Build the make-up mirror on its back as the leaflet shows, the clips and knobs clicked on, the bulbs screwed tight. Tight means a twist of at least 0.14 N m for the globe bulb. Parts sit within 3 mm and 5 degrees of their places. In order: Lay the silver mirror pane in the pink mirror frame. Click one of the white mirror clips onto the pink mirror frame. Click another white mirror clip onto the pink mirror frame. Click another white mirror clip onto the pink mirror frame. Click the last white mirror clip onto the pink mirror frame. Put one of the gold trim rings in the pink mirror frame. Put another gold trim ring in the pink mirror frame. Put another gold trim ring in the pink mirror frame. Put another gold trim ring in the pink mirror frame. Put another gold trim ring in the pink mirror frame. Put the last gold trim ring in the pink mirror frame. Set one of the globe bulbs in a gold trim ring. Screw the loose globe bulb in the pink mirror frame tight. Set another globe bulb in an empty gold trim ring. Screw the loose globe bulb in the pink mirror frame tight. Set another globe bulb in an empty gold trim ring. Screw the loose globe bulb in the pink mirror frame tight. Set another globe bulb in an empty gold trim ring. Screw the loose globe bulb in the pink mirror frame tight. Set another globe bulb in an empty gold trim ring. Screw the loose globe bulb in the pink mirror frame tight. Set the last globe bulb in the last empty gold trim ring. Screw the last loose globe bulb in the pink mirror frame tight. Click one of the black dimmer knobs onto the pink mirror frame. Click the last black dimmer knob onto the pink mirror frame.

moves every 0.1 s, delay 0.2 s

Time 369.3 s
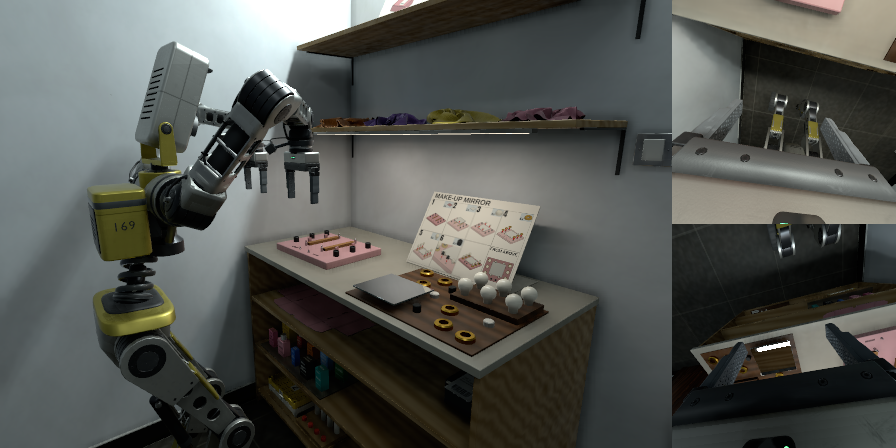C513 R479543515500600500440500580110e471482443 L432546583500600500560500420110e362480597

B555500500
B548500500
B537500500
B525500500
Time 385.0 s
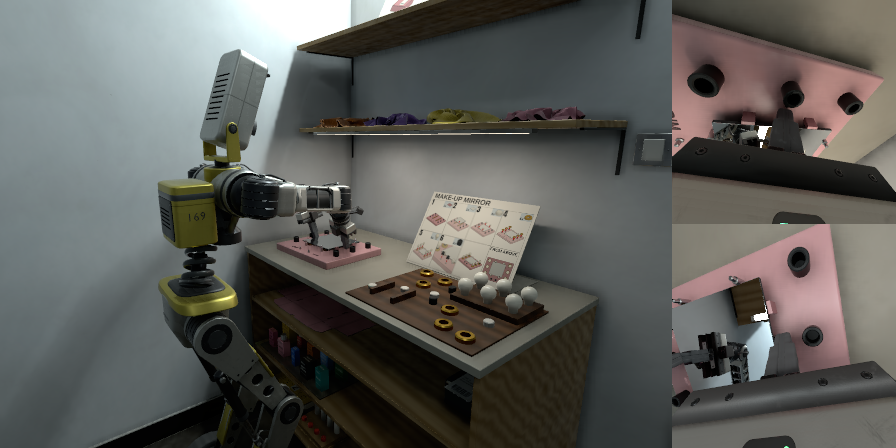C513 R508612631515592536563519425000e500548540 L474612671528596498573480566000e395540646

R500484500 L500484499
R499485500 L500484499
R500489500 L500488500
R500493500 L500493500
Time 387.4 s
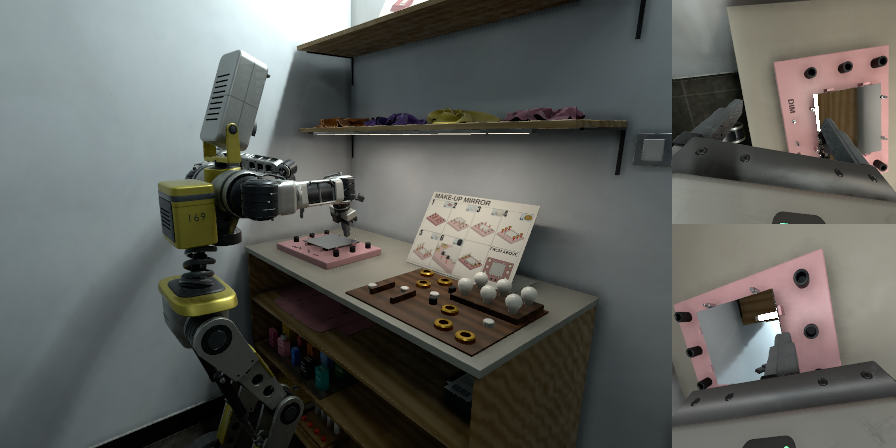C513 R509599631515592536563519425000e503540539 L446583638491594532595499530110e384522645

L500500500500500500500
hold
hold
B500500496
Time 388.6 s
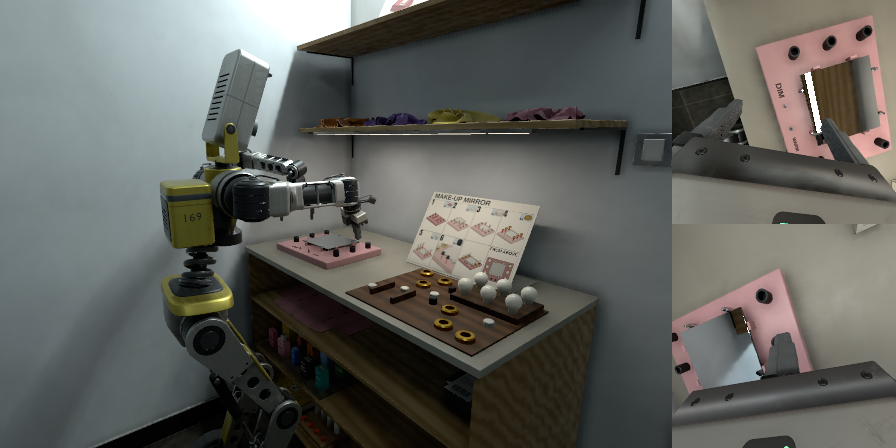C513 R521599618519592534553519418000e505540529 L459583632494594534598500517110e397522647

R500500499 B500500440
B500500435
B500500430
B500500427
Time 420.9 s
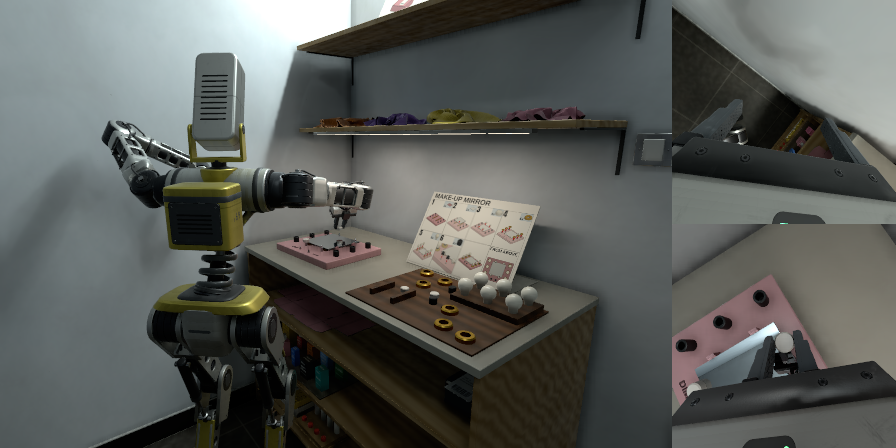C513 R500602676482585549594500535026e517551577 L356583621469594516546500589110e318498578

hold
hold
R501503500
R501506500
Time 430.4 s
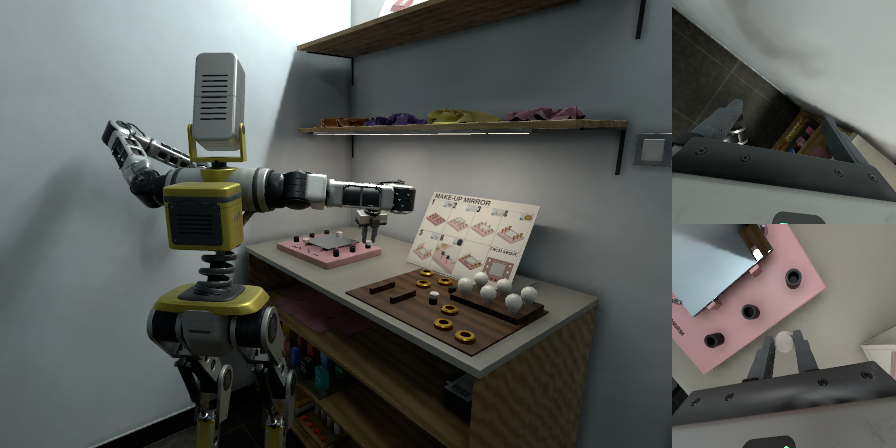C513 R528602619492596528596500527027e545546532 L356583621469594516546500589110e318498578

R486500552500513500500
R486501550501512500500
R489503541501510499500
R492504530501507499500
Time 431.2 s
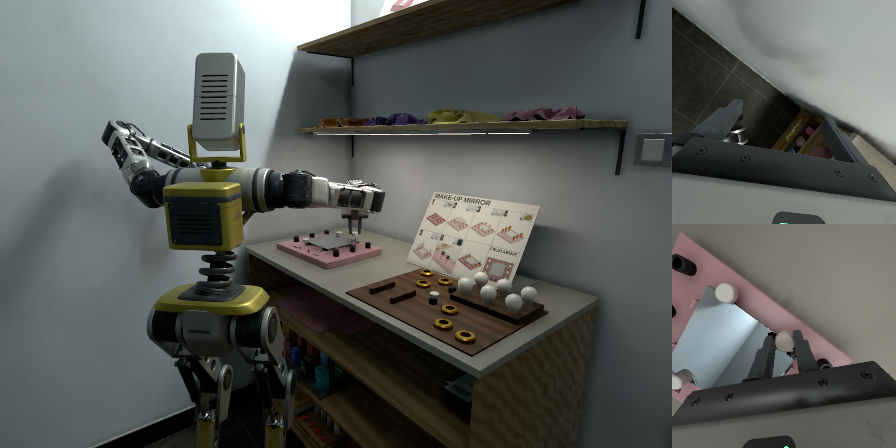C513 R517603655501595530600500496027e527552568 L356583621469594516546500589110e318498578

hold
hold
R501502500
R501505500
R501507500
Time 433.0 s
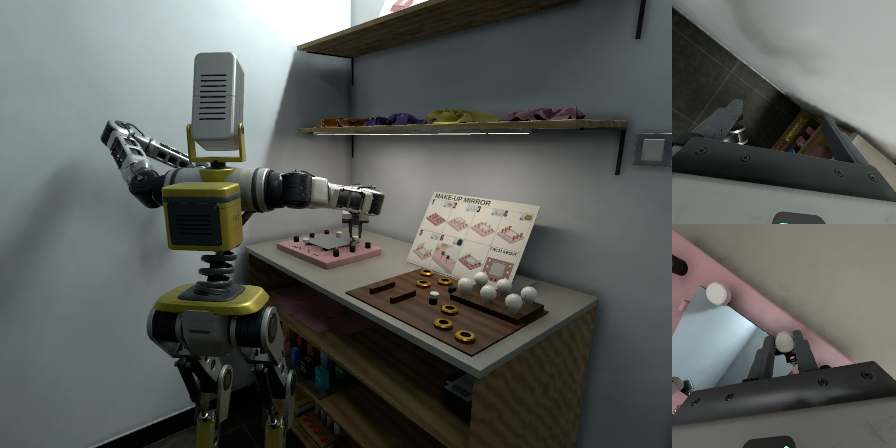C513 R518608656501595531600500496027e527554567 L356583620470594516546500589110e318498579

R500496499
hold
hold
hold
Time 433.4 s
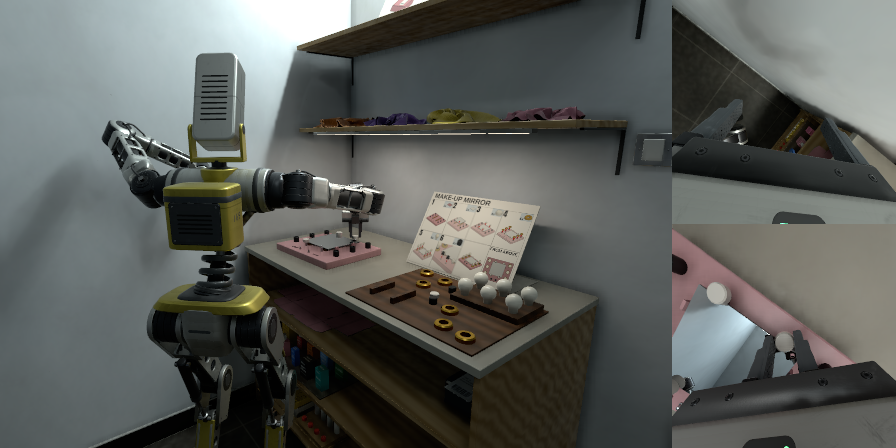C513 R518607655501595530600500496027e527554568 L356583621469594516546500589110e318498578

hold
R501496499
R501493499
R500493500
R499495501
hold
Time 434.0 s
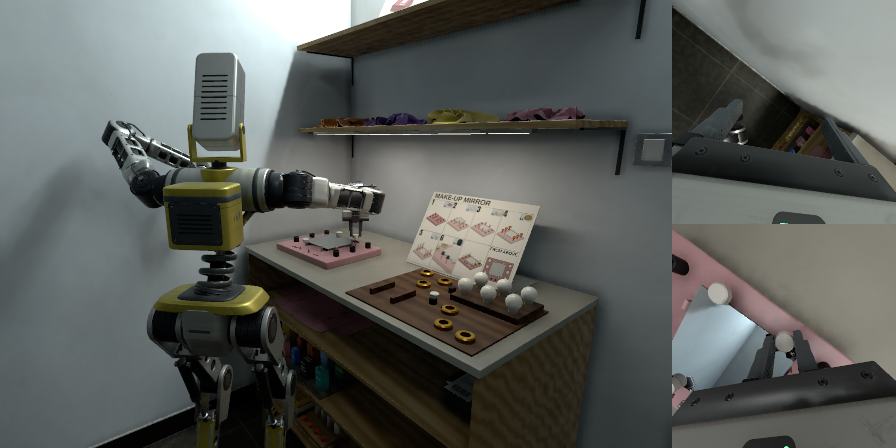C513 R518605655502596530600500496027e527553567 L356583620469594516546500589110e318498578

hold
hold
R500503501
R499506501
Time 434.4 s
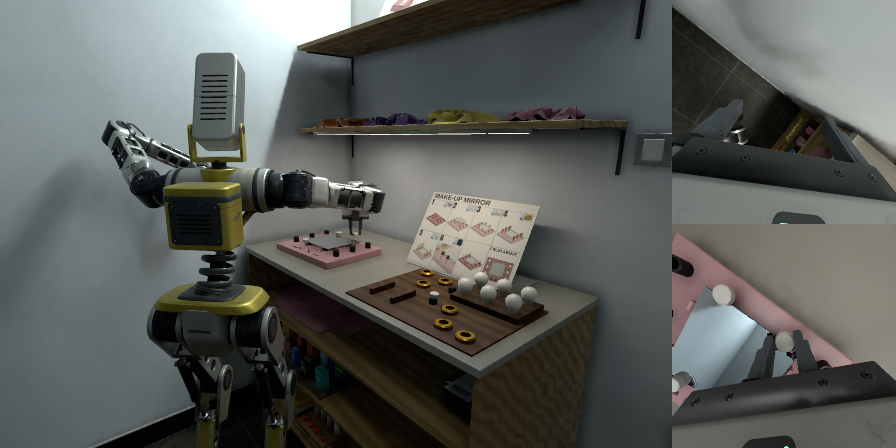C513 R518604655501596530600500496027e527552568 L356583620469594516546500589110e318498578

R499508501
R500508501
R500509500
R500511500
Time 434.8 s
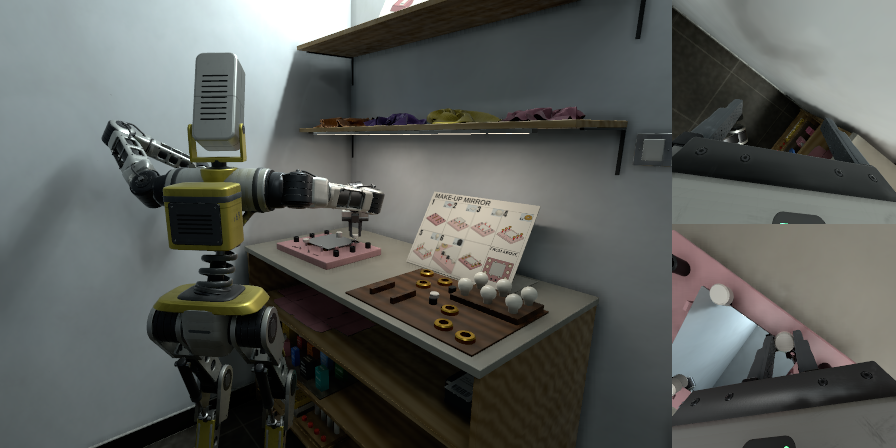C513 R518606656501595530600500496027e527553568 L356583620469594516546500589110e318498578

R500514500
R500518499
R500516500
R500517500
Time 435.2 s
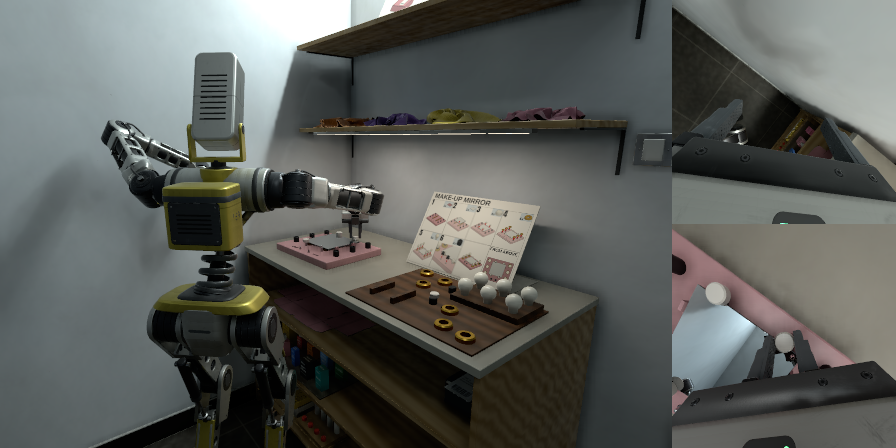C513 R518608656502595530600500496027e526554568 L356583620470594516546500589110e318498578

hold
hold
hold
R499511500
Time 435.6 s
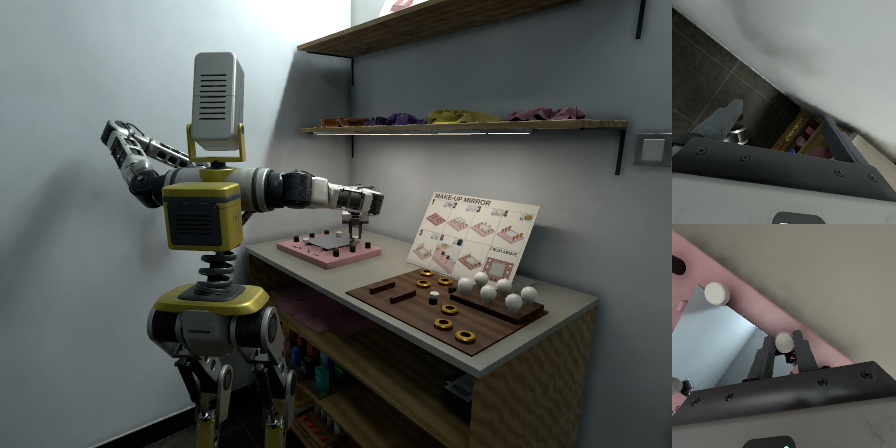C513 R518608656501595531600500496027e527555567 L356583620470594516546500589110e318498578

R499506500
R499501500
R499497500
R499496500
hold
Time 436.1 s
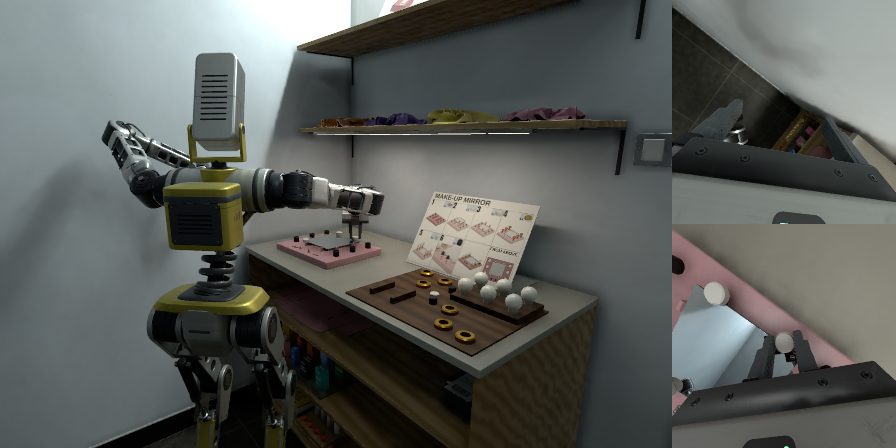C513 R518608656502595530600500496027e527554568 L356583621469594516546500589110e318498578

hold
R499496500
R500492500
R500491500
R500494500
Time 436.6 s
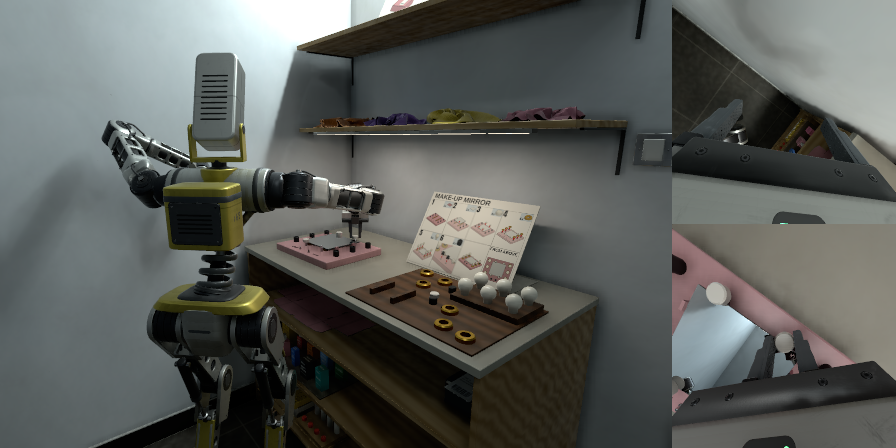C513 R518607656502596530600499496027e527554568 L356583621469594516546500589110e318498578

R500497500
hold
hold
hold
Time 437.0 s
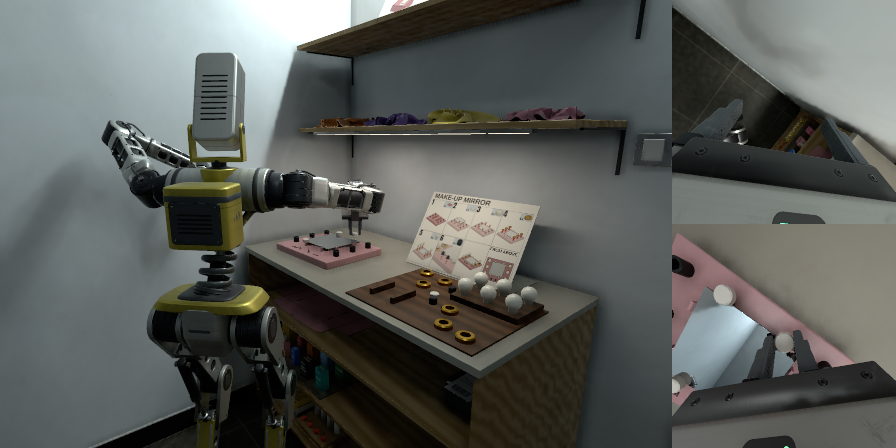C513 R518604656501596530600500496027e527552568 L356583620469594516546500589110e318498578

R501502501
R501505501
R501508500
R500509500
R500507500
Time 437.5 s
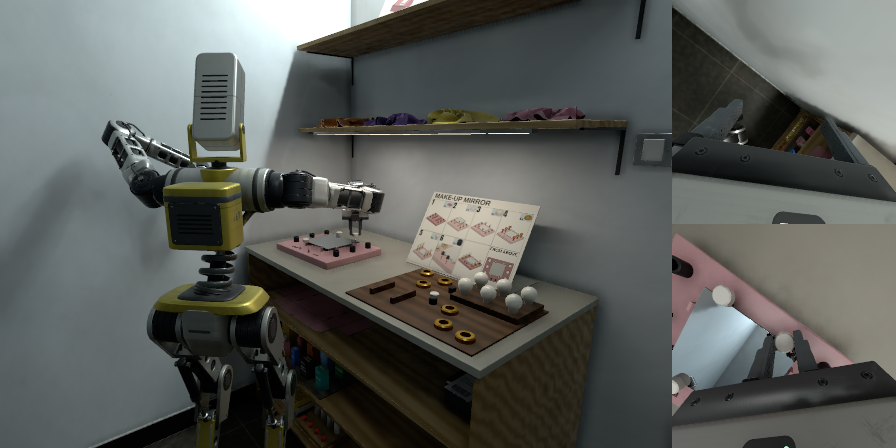C513 R518605656501596530600500496027e527553568 L356583620469594516546500589110e318498578

R500504500500500500514
R500503500
R500501500
R500496499
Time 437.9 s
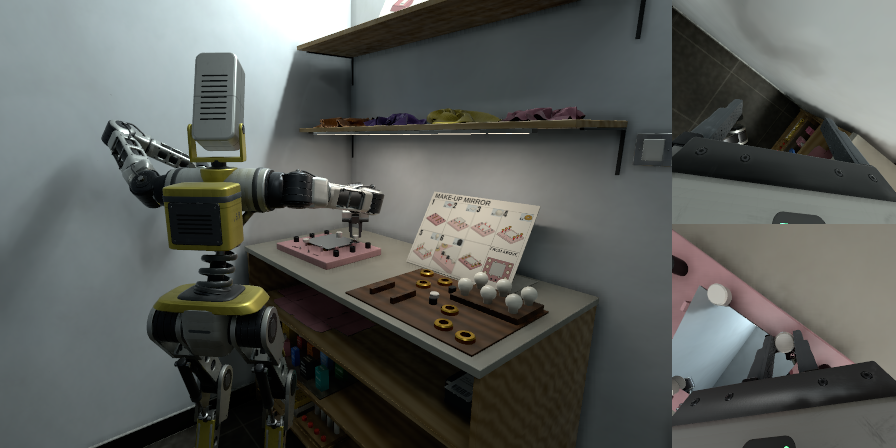C513 R518607656502595530600500496038e526554568 L356583620469594516546500589110e318498578

R500494499
R500493499
R500492500
hold
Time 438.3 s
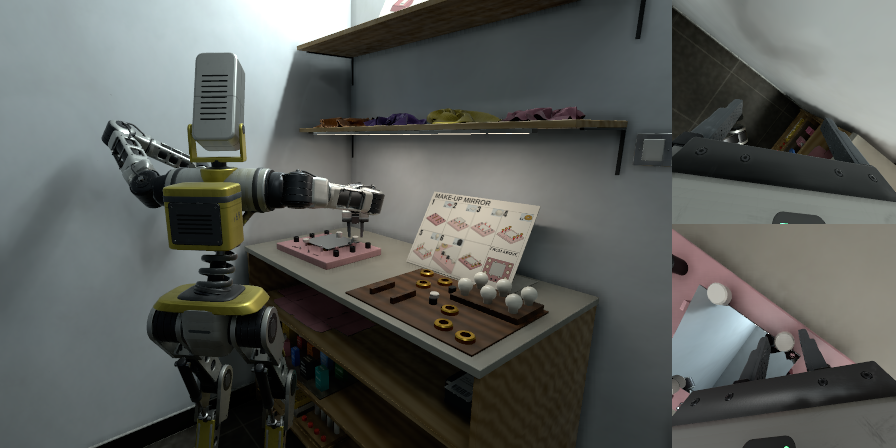C513 R518606656501595530600500496041e527553568 L356583620469594516546500589110e318498578

hold
hold
R500500500500500500460
hold
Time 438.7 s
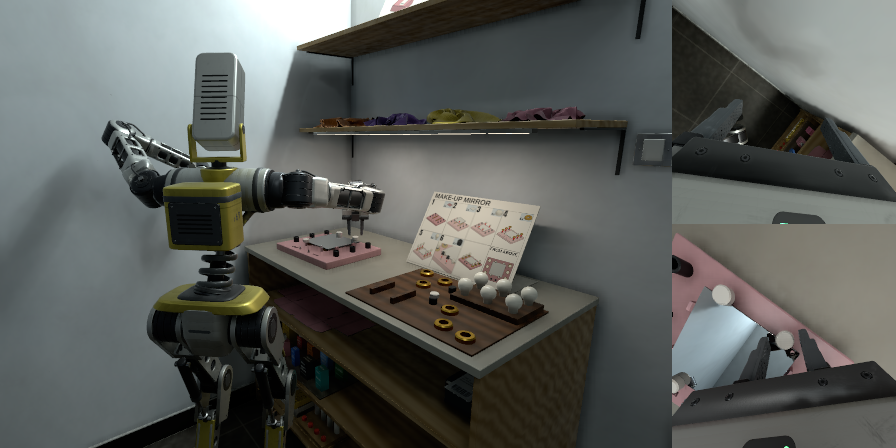C513 R518604656501595530600500496041e527553568 L356583620469594516546500589110e318498578

hold
hold
R500501500
R500504500
R500507500
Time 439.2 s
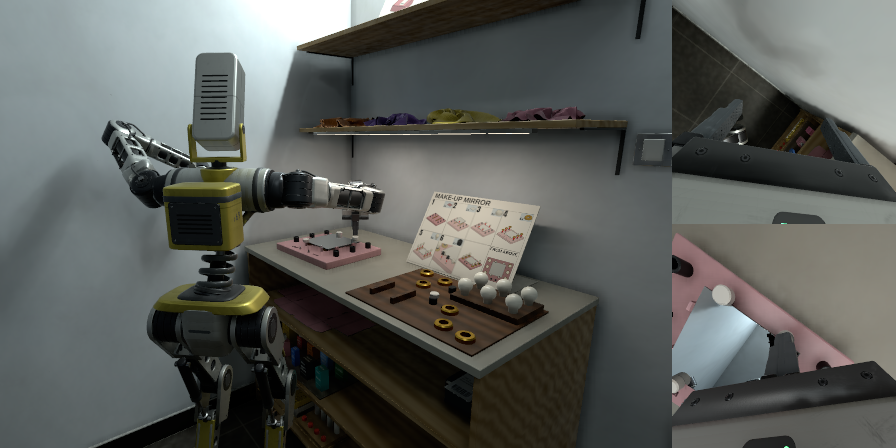C513 R518604656501595530600500496000e527553568 L356583620469594516546500589110e318498578

R500509500
R500510499
R500514499
R500518499
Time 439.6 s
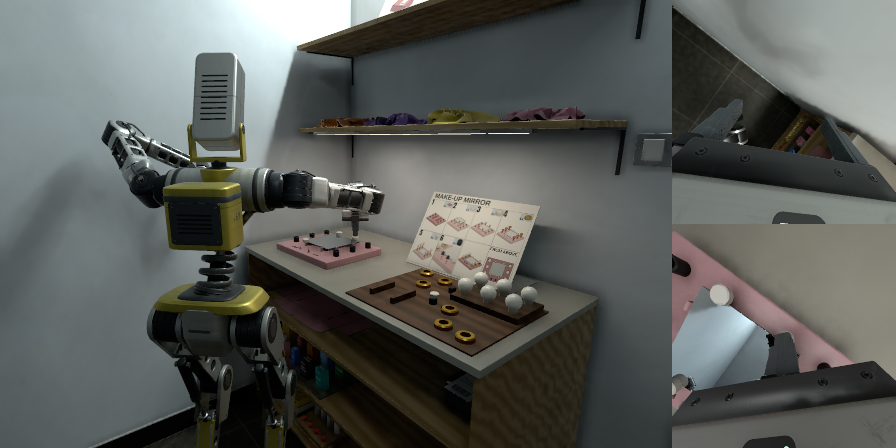C513 R518606656501595530600500496000e527553568 L356583620469594516546500589110e318498578

R500521499
R500522499
R500522499
hold
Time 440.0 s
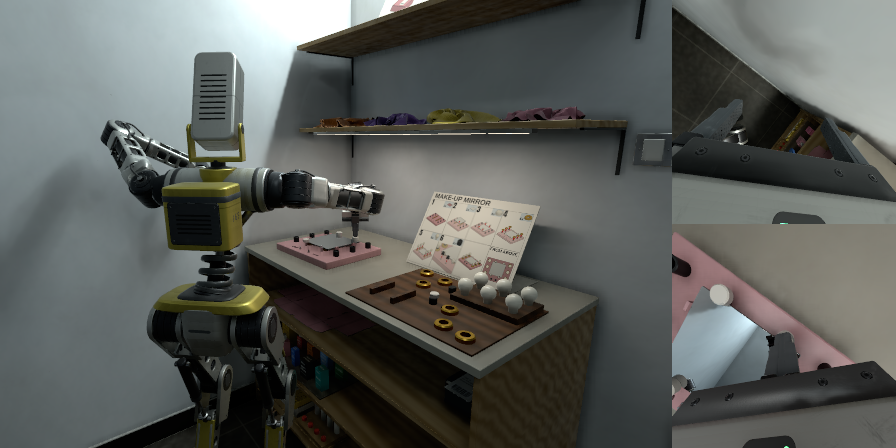C513 R518606656502595531600500496000e527554567 L356582620470594516546499589110e318498579

hold
R500514499
R500507500
R500500500
R499495500499500500540
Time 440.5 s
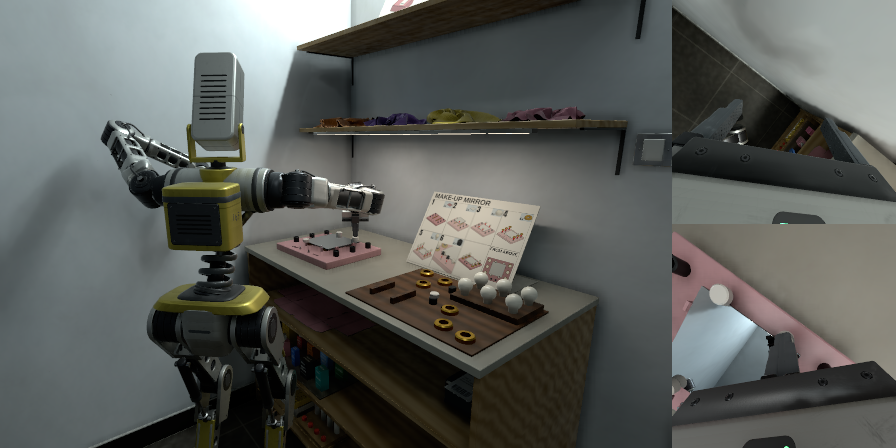C513 R518606656502595531600500496000e527554567 L356583620470594516546500589110e318498579

R499494500
R500496500
hold
hold
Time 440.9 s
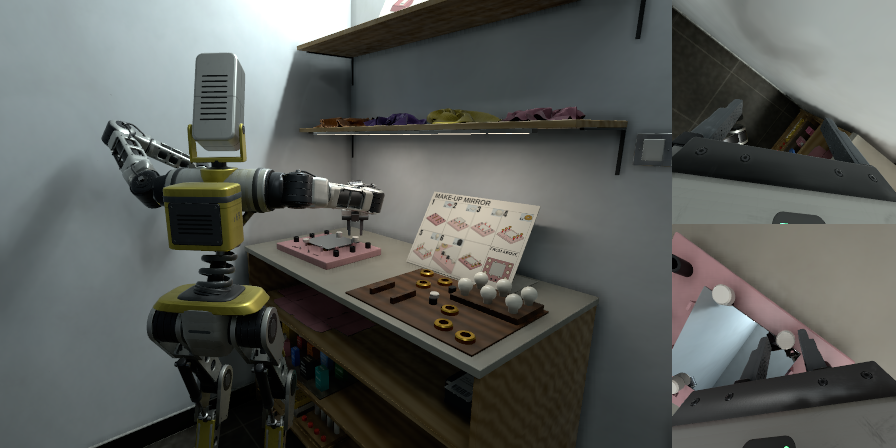C513 R518605656502596529600500496040e527553568 L356583620469594516546500589110e318498578

R500505500
R500510500
R500510500
R500506500
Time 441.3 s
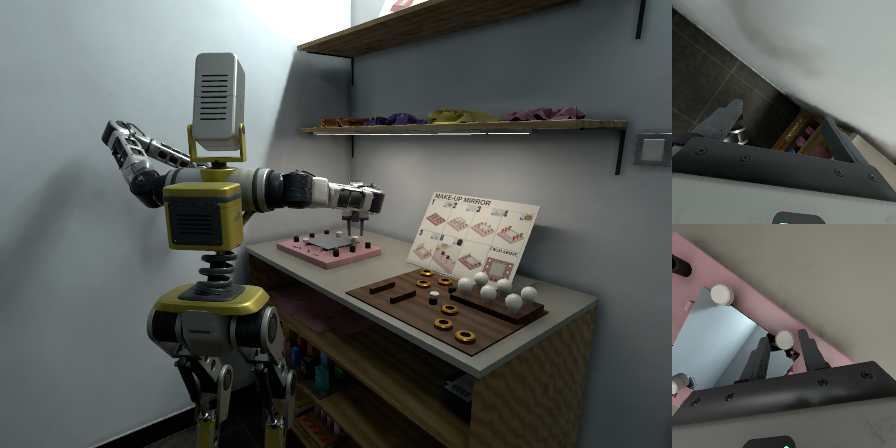C513 R518606655502596530600500496040e527553568 L356583620469594516546500589110e318498578

hold
R500501500
R500501500500500500460
hold
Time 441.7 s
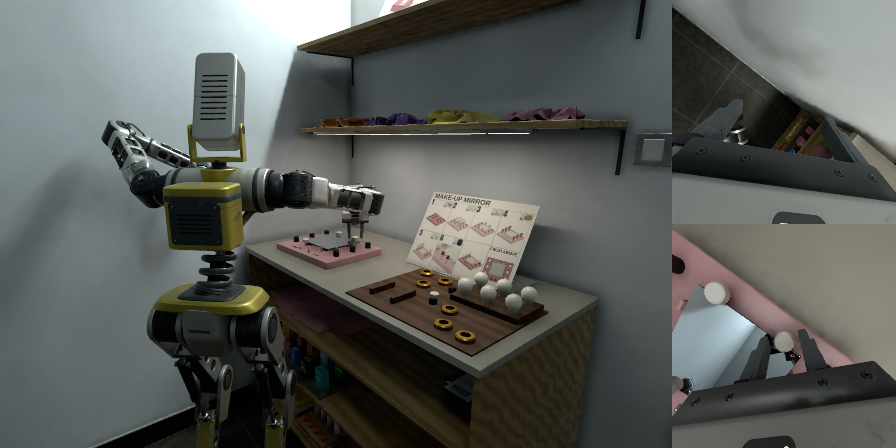C513 R518608655502596530600500496040e527554568 L356583620469594516546500589110e318498578

hold
R500500500
hold
R500501500
R500502500
R500503500
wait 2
R500504500
hold
R500500500
R500496500
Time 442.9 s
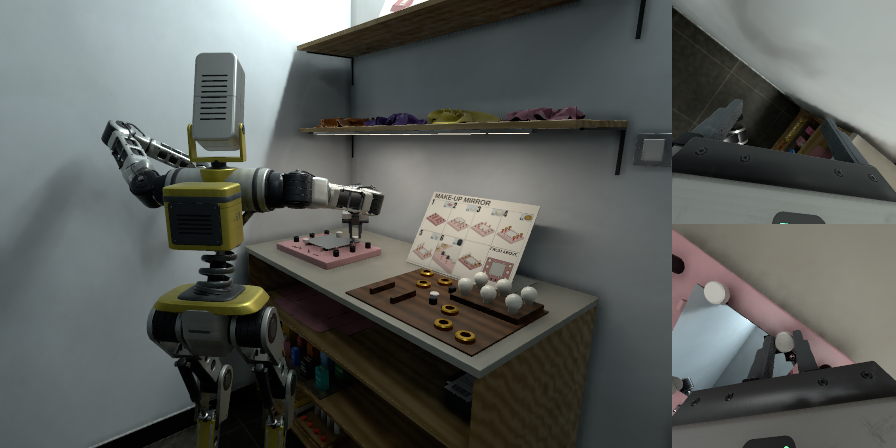C513 R518608655502595530600499496027e526554568 L356583620469594516546500589110e318498578

R500495500
hold
hold
R500497500
R500499500500500501514
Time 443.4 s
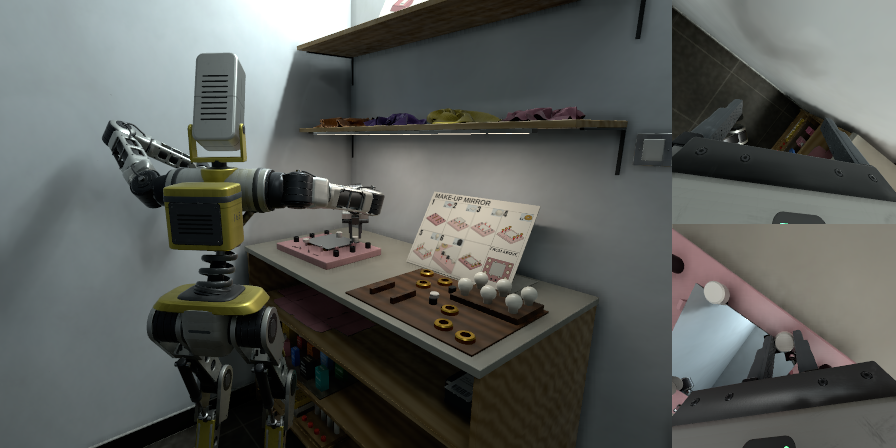C513 R518608655502596529600499496027e527554568 L356583621469594516546500589110e318498578

hold
R500501499500500500500
hold
hold
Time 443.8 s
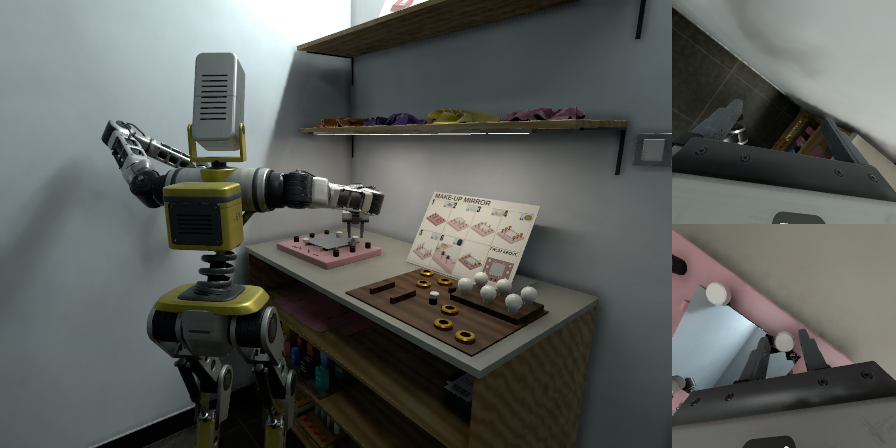C513 R518607656501596530600500496041e526554568 L356583620469594516546500589110e318498578

hold
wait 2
R501497497500499500500
R503494491500498500500
R509493480500497500500
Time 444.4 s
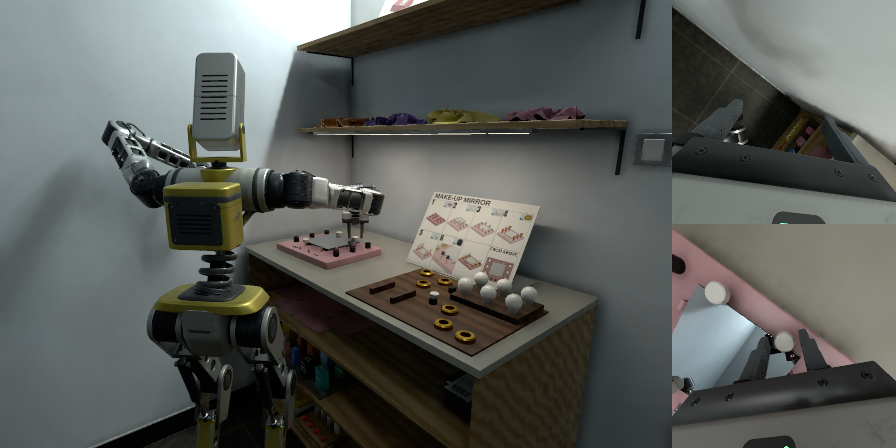C513 R518608655501596530600500496041e527554568 L356583620469594516546500589110e318498578

R513495468500495500500
R517497459500493500500
R519498454500491500500
R520498452499491501500
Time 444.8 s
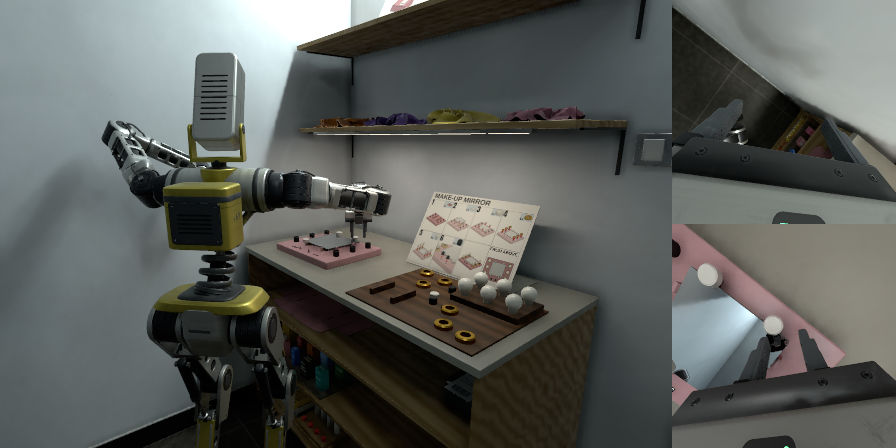C513 R521605647500595530600500501041e533553560 L356583621469594516546500589110e318498578

R521498451499492501506
R520499451500492500500
R520499452500491500500
R520499452499491500500
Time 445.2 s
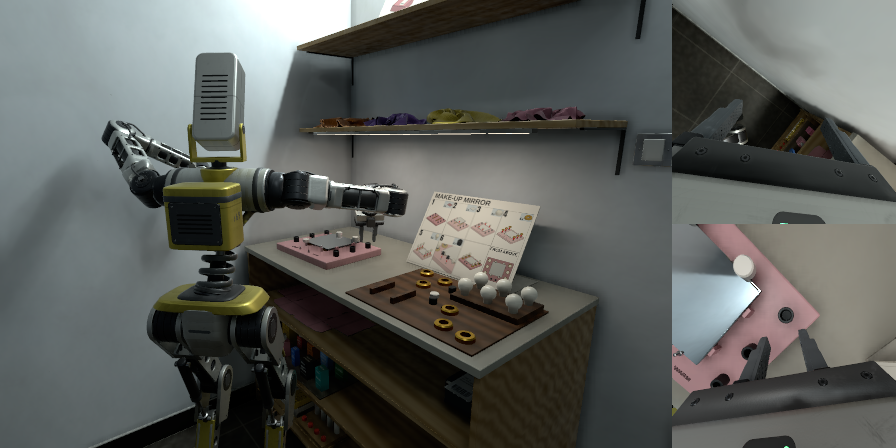C513 R530605627496596529599500514041e543549539 L356583621469594516546500589110e318498578

R520500452499491501500
R520500451500492501500
R521500451500492500500
R521500452500491500500
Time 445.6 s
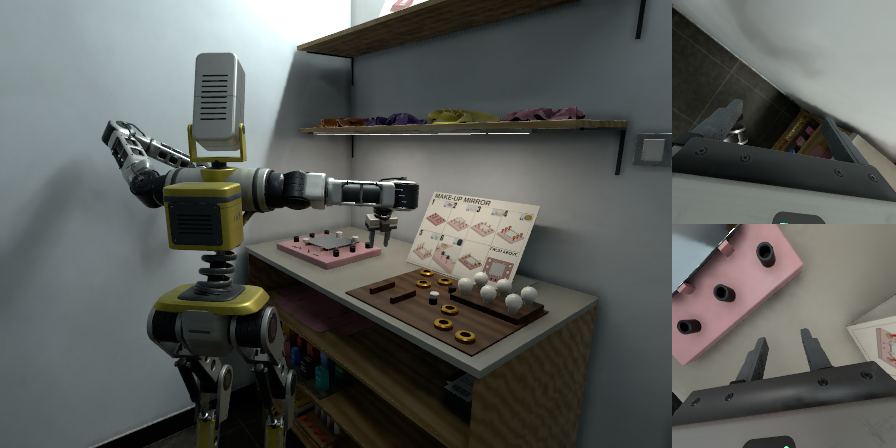C513 R539604606492596529596500527047e547541519 L356583620469594516546500589110e318498578

R520500452500491500500e491480465
R520501452499492500500e489483465
R520501452499492500500
R521501452500491500500
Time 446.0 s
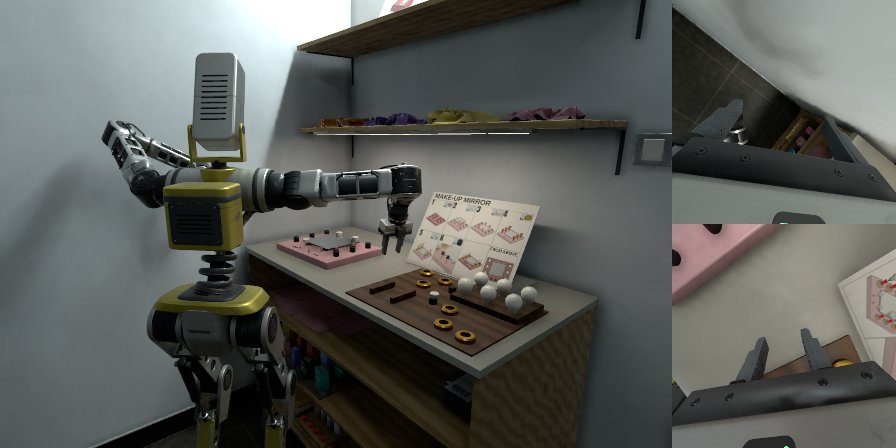C513 R549604585489595528592500539047e544530501 L356583621469594516546500589110e318498578

R521502452500491500500
R521502452500491500500
R520502452499491500500
R520503451499491500500e489499481
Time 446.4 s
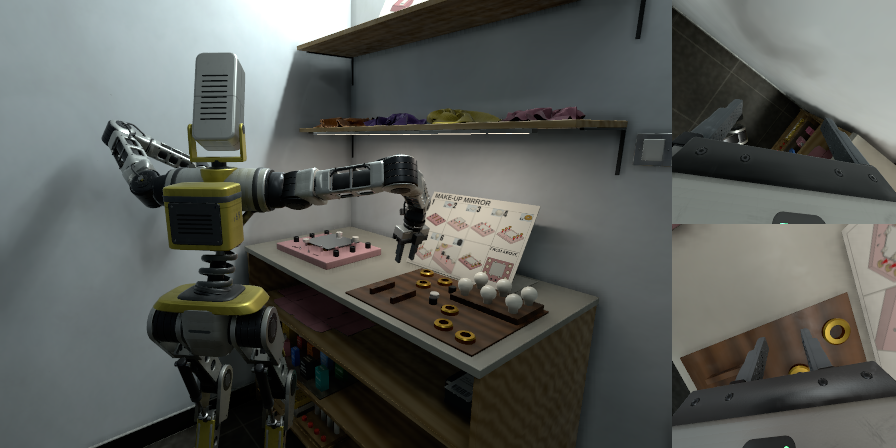C513 R558605564486595526587499550047e539523489 L356583620469594516546500589110e318498578

R520505452500491500500e490504482
R520507453500492500500
R519509457500492500500
R514512467500494500500
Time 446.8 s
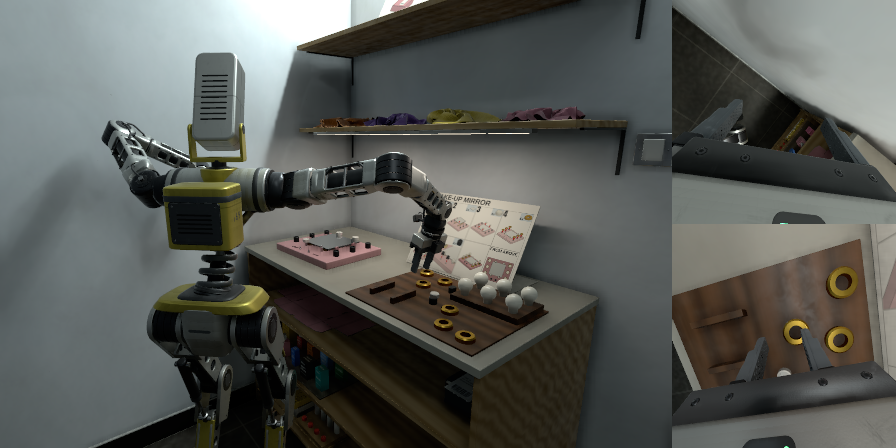C513 R567606543482595524579500561047e534523480 L356583620469594516546500589110e318498578

R509513478499496500500
R504511489
R501507497
R500504500
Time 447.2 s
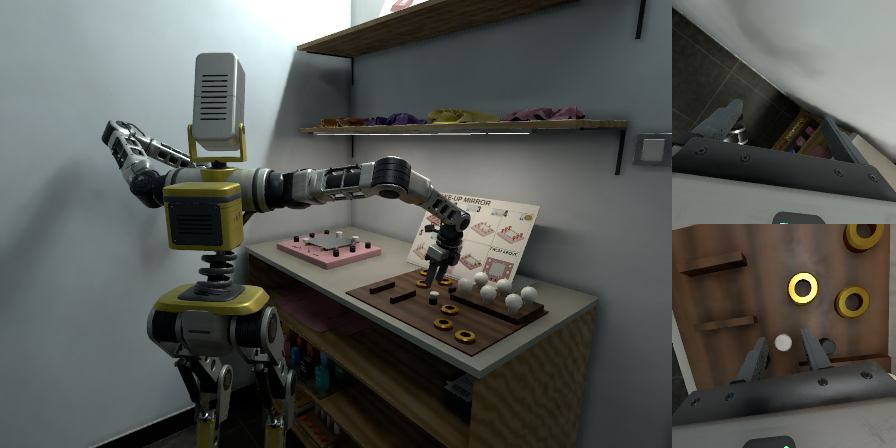C513 R573611528480595522574500567047e533525478 L356583620469594516546500589110e318498578

hold
hold
hold
R500505499
